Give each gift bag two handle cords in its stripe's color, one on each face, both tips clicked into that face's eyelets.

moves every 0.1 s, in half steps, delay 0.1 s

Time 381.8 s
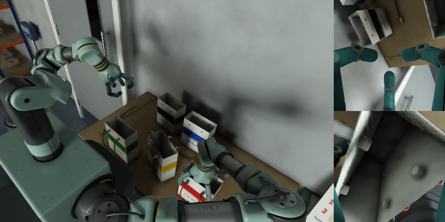C543 R544699359500600500437500422130t500427646i563537647m437536646e568614298 L462644443548586518447545428040t500528633i524486632m476486633e376624459

R496462499 L482496501490486503500
R498426499e490456492 L467496506481468503500t500495500i496502500m504503500
R498398499t500504500i496498500m504498500 L453496509472454506500t500501500i500501500m501500500
R498380499500496500500t500512500i490494500m511494500 L441496513464436509500t500497498i494504497m507503497
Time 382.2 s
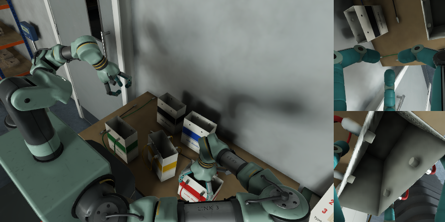C543 R544692360500600501437501422130t500427646i563537647m437536646e567611297 L459644444544588517455539419030t500522633i520488632m480489633e375624458

R496380500500490500500i490494500m511494500 L431500515459426511500t500499500i498501500m502501500
R495402502503474499500t500508500i490494500m511494500 L427518516461420512500t500496498i494503497m506504497e467508491
R495428507507458499500t500505500i490494500m511494500 L424540517462418515500t500491495i488507492m513507492e461528491
R494452510510438496500t500504500i490494500m511494500 L424574517465416516500t500500501i501499501m498499501e453544488
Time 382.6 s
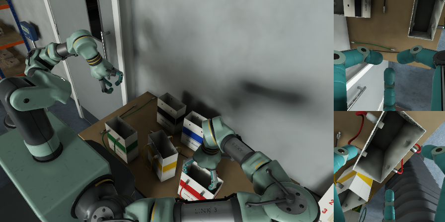C543 R543673360500600501444501417103t500439646i552530647m449529646e564600293 L447646447532594513493515401021t500520631i516491630m485491631e370623457

R495464513513424494500t500506500i490494500m511494500 L424602517467414517500i505497504
R492468514513414490500t500508500i490494497m511494495 L426626518473414519500
R492470514513410488500t500509500i490494494m510494492 L427638516477414521500
R491470516512408486500t500509500i490494490m511493487e494484493 L427644516480414522500
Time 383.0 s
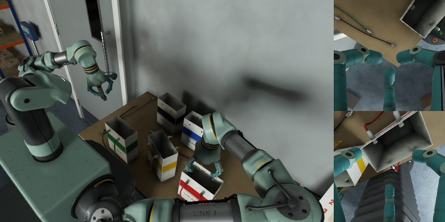C543 R543667363502600509486509401077t500447646i539522645m464521644e563597291 L434664450517598506542499409025t500521633i518490632m483490632e360632454

R493470517512408486500t500510497i489493489m510494491e495484491 L429646515483418521500
R493470517513408484500t500512492i491495492m504498494e494486493 L439648512488428519500
R494470515512410481500t500512489i496498496m503498498e495490491 L451646508492444514500
R492470514513410479500t500512489i497499498m502499499e495492491 L471644503496464509500
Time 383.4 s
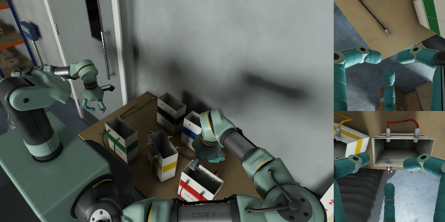C543 R542662366503598518541515410050t500461641i526515633m474515633e562595289 L422690453503600501579498439026t500521633i518489633m482490632e351641449

R492470514512412477500t500508497i497499499e495490491 L485638500
R492470514512412475500t500500504i494496498m505497498 L494618498499494502500
R494470515511412472500t500496503i500499500m501499500 L497594497
R494470515510412470500t500500496 L499558497
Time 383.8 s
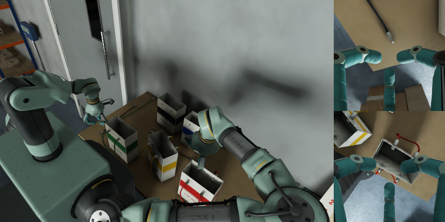C543 R540657369505596528582512444040t500468638i522513632m477513632e561593287 L419713454500600499586500449026t500521633i518489633m482490632e349650446

R494470515511412468500t500504495 L501530498
R492470514510414465500 L501508498503500499500
R491470516510414463500t500500499i498499499m502499499e493488495
R491470516509416461500t500501499i500501500m499500500
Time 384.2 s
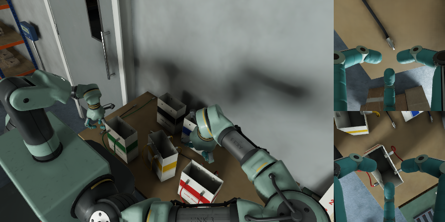C543 R539652373507593536600495494040t500471633i524513632m476514632e560592285 L419720454500600500586500449026t500521633i518489633m482490632e349653445

R493470517509416461500
R494470515508418458500t500502500i501501501m499501501
R494472515508422458500
R495474513507432462500
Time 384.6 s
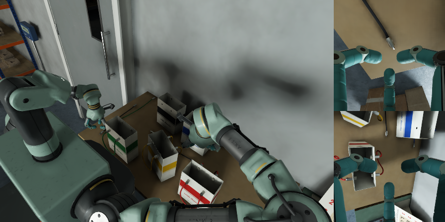C543 R538647376508589545587471541040t500472632i524514632m476514632e559590284 L419719453500600500586500449026t500521633i518489633m482490632e349653445

R494478509505446467500
R496484505503464477500
R497490501501478487500
hold
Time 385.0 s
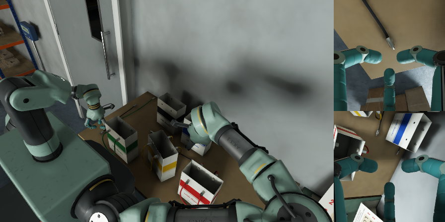C543 R538644378510586550564456563040t500472633i524514633m476514633e558590283 L419719453500600500586500449026t500521633i518489633m482490632e349653445

hold
hold
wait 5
L500506500
L502518501500502500500
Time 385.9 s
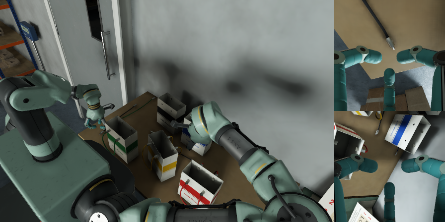C543 R538644378509586550562455565040t500472633i524514633m476514633e558590283 L419719453500600500586500449026t500521633i518489633m482490632e349653445

L503538503500504500500
L505552504500506500500
L505558504500506500500
L504556501500506500500t500495500i496502500m503502500
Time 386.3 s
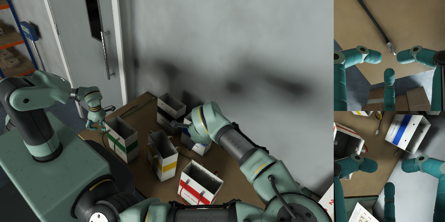C543 R538644378509586550562455565040t500472633i524514633m476514633e558590283 L419725454500600500585500447026t500521633i518489633m482490632e350656445

L502542501t500494500m504502500
L499528497i496503500m504502500
L501514498t500496500i496503500m504502500
Lt500499500i496503500m504502500
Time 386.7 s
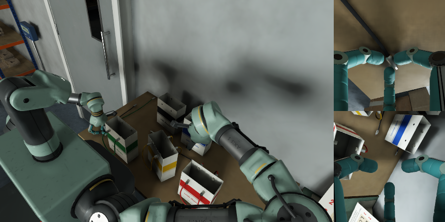C543 R538644378509586550562456565040t500472633i524514633m476514633e558590283 L420733455500600500584500445018t500516633i515491633m485491632e352660444

Lt500501499i499500499m501501499
Lt500498498i496502497m504503497
Lt500495497i493504496m507504496
Lt500494498i493504496m507505496
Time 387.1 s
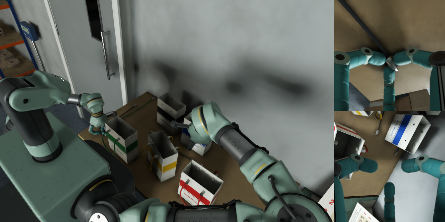C543 R538644378509586550562455565040t500472633i524514633m476514633e558590283 L420734455500600500584500445015t500515632i513492632m487492632e352660444

hold
L498498499t500495498m504504497
L499494502
R499498497 L503484508
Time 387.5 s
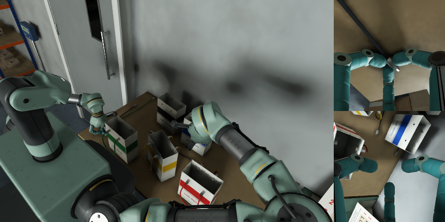C543 R538644378509586550562456565040t500472633i524514633m476514633e558590283 L420734455500600500584500445010t500514632i510492631m490493631e352660444

L511464520m503503498
L523440533503500499500t500496498i497504498m502503499
L534418550
L542404562503500499500
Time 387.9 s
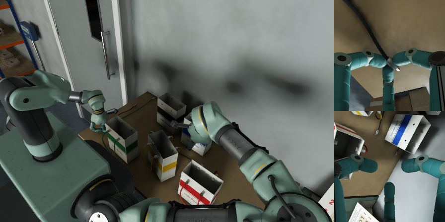C543 R538644378509586550562456565040t500472633i524514633m476514633e558590283 L422730458500600500584500445010t500515632i510492631m491493631e354658446

L546396572505500498500
L551396577505500498500
L554400580508500497500
L555406583508500497500
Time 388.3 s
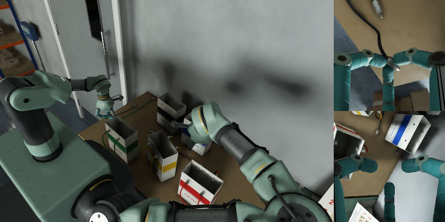C543 R538644378509586550562456565040t500472633i524514633m476514633e558590283 L430713470501600502584500445010t500515632i510492632m491493631e361653451

L556410585508500497500
L557414588510500497500
L560418591510500496500e585468525
L562420592513500494500
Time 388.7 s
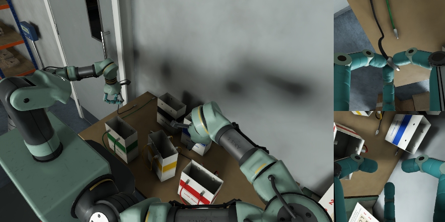C543 R538644378509586550562455565040t500472633i524514633m476514633e558590283 L440698485503600506584501445010t500515632i510492632m491493631e372646456

L561424589514500493500
L557422583516500493500
L546416568516500493500t500494497i496505497m503504497e562440512
L534404550516500493500t500495498i497504498m502503498e545440507
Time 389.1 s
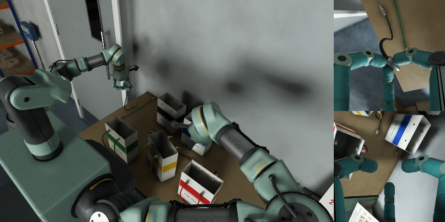C543 R538644378509586550562456565040t500472633i524514633m476514633e558589283 L451684501506599513584502445010t500515632i510492632m491493631e386639460

L519392527516500493500e524440505
R497496497 L510384506516500493500e511444500
Re499494504 L509378489514500493500
L512378475510500491500
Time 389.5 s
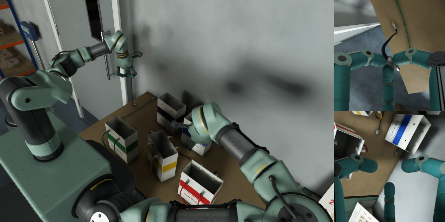C543 R538644378509586550562455565040t500472633i524514633m476514633e558590283 L456667508510597522584504446010t500515633i510492632m491493631e390629461

L519374463506500490500
L528376453503502488500
L536378441500502489500
L544378429496502488500
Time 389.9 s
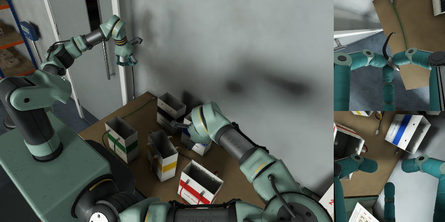C543 R538644378509586550562455565040t500472633i524514633m476514633e558589283 L459646503516595527584502446010t500515633i510492632m491493631e390617460

L551376417493502486500
L557376407491502486500
L563378396487504484500
L571384388485504483500
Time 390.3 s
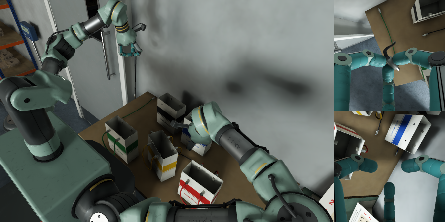C543 R538644378509586550562456565040t500472633i524514633m476514633e558589283 L467625490524594524583493445010t500515633i510492632m491493631e395605457

L575398384481504482500
L576418382479504483500
L576446382476506486500
L576470382473506487500
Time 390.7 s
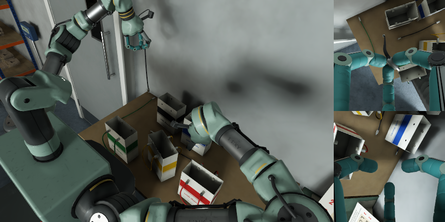C543 R538644378509586550562455565040t500472633i524514633m476514633e558589283 L481607470533593514580479444010t500515633i510492632m491493631e405595453

R494500504501498498500 L576488382470506488500e578524493
R488504513 L573496383468506487500
R477510532500494496500 L571500386468506487500
R465518549499490493500 L567500393470506488500
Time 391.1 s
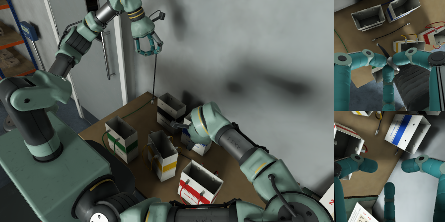C543 R538644379509586550561455565040t500472633i524514633m476514633e558589284 L494603449540591497576464446010t500515633i510492632m491493631e418596451

R453526569498484488500 L561500402474506490500
R444530581497482486500 L555498412476506490500
R438532589497480486500 L546498424480504492500e563534482
R437534591495480485500 L539498434482504491500
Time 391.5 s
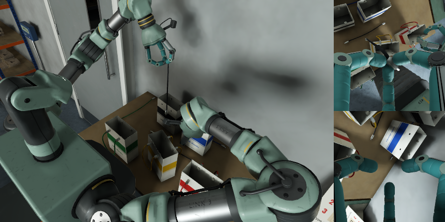C543 R531649389510586550553453570040t500472633i524514633m476514633e557585299 L506604431545587481572452450010t500515633i510492632m491493631e430602449

R439534592497482486500 L531498445486502492500
R442534586497482486500 L524498456489502496500
R449528574498484488500e464498606 L517498468493502497500
R457522558497486490500 L511498478494502498500
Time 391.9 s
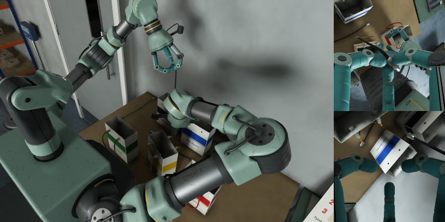C543 R521655405512586549541451577040t500472633i524514633m476514633e553582322 L513604421548583472569444454010t500515633i510492632m491493631e438607446

R472512536 L503498486
R484506519499496497500
hold
hold
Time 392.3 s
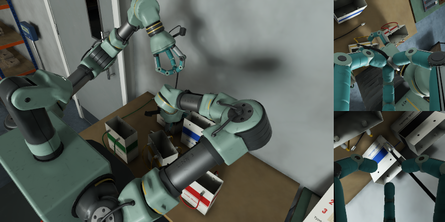C543 R516658414513587548534450580040t500472633i524514633m476514633e548581333 L514604419549582469568442455010t500515633i510492632m491493631e440608446

hold
hold
R498498499
hold
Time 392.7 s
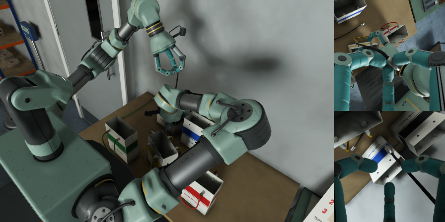C543 R516658414513587548534450580040t500472633i524514633m476514633e548582333 L515604418549582469568442455010t500515633i510492632m491493631e440608446

hold
R496498499
R496498500
hold
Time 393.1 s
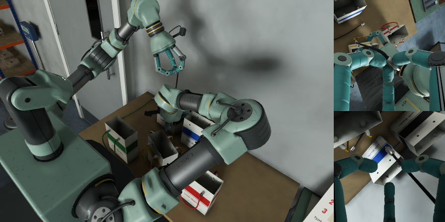C543 R516658414513587548534450580040t500472633i524514633m476514633e548582333 L515604419549582469568442455010t500515633i510492632m491493631e440608446

hold
hold
hold
hold
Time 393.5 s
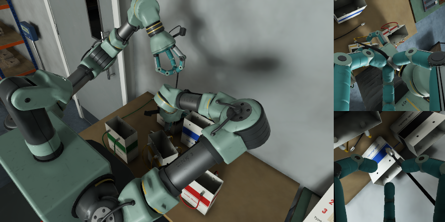C543 R515659414513587548534450580040t500472633i524514633m476514633e548582334 L515604418549582469568442455010t500515633i510492632m491493631e440608446

hold
hold
hold
hold
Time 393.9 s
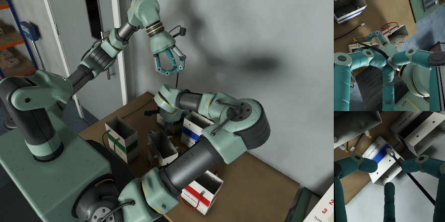C543 R515659414513587548534450580040t500472633i524514633m476514633e548582334 L515604418549582469568442455010t500515633i510492632m491493631e440608446

hold
R499502502
R500508506
R498522514498500499500
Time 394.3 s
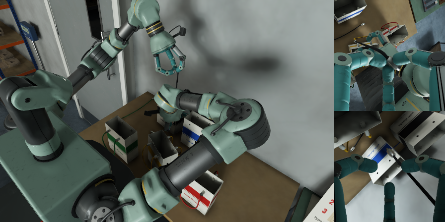C543 R515659414513587548534450580040t500472633i524514633m476514633e548582334 L515604418549582469568442455010t500515633i510492632m491493631e440608446

R500532522496500499500t500504500i496498500m504498500
R500542528t500505500i496497500m504497500
R501544529496500500500i496497500m504497500
R500542526496500500500t500503500i495497500m505497500
